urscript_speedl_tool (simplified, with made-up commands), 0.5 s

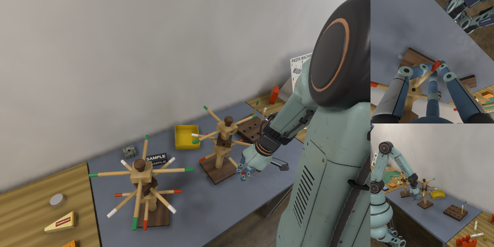R 228 588 368, -18 98 5, -81 -11 -57, 17, tips 0 -9 146, 14 16 156, -15 12 156. Base. Head -29 42. Camera 730, 0 67 74, 100 0 0

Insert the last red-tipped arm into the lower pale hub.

speedl(in_tool([-0.015, -0.001, 0.003, 0.00, 0.01, -0.01]), a=5)
rq_move(251)
set_thumb([0.000, 0.000, 0.000])
set_index([0.000, 0.000, 0.000])
set_middle([0.000, 0.000, 0.000])
set_base([0.000, 0.000, 0.000])
set_head([0.00, 0.00])
